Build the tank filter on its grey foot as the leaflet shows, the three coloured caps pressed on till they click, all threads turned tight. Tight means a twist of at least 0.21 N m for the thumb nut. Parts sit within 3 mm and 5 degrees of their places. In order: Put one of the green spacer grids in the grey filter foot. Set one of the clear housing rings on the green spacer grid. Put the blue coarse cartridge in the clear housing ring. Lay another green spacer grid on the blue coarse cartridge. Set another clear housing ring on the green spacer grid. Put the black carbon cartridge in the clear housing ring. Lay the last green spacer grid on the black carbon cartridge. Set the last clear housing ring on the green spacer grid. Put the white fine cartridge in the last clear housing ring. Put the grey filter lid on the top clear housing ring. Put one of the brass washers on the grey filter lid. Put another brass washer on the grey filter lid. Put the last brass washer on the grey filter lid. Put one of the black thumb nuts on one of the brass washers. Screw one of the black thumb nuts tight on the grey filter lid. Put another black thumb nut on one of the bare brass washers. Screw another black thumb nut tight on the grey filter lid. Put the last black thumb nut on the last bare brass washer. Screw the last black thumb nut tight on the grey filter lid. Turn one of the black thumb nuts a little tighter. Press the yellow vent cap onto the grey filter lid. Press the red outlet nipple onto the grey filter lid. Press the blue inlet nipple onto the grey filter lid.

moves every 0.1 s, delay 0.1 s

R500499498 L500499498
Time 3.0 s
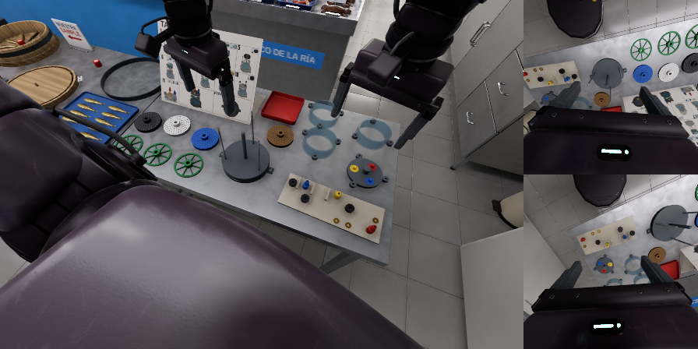C558 R546574317500600500421500562110e577502249 L471582345500600500421500562110e413497297 E538559

R500497498 L500496498
R500490498e498491502 L500489498e502490502
R500481498e499482502 L500481498e502481502
R500476498e498478502 L500476498e502477502
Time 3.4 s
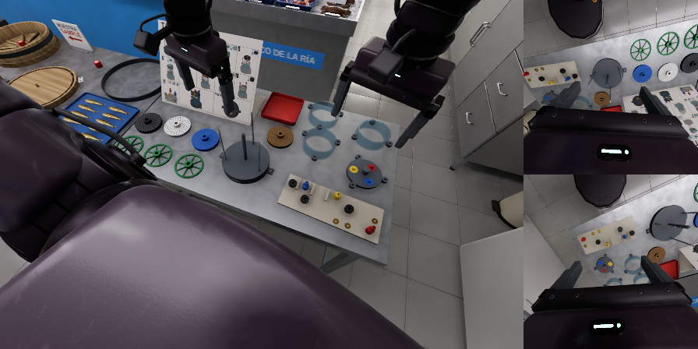C558 R546574317500600500421500562110e576503248 L471581345500600500421500562110e413499297 E538559

R500475497e497479501 L500475498e502478501
R500477498e498480501 L501477498e502479502
R500484498e500482503 L501483498e502481504
R501493498e501490503 L500492499e501488505
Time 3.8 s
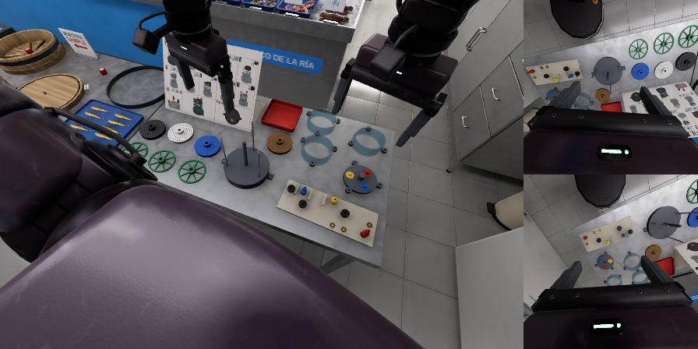C558 R546573317500600500421500562110e576503248 L471581345500600500421500562110e413498297 E538559

hold
hold
hold
hold
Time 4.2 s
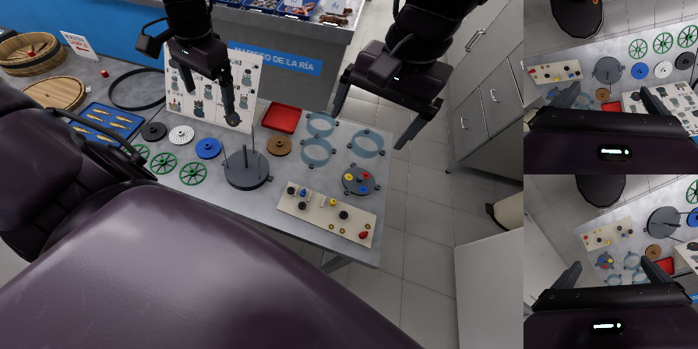C558 R546575317500600500421500562110e577502248 L471582345500600500421500562110e413498297 E538559

hold
R500499498 B501501505
B502504515
B504506527
